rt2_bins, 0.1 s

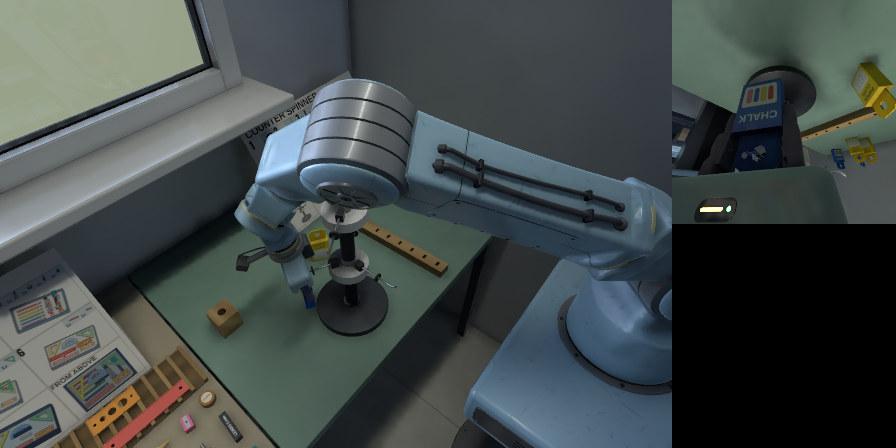R 556 189 123, -8 -17 -98, 89 -46 1, 46. Base. Camera 126 475 738, 54 -49 -69, -73 -68 -8

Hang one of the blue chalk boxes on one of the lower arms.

0 128 127 128 128 128 128 126 128 128 128
